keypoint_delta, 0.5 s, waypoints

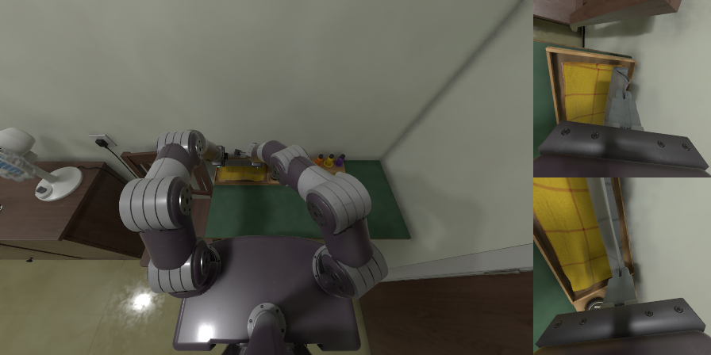R -43 746 575, 0 86 51, 1 -51 86, 2. L -223 746 577, 0 87 50, 0 -50 87, 2. Base. Head 0 58. Camera 847, 0 85 53, 100 0 0

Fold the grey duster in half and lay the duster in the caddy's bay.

R500503497501502496501498504 L500503497500497503500502495 B500500500
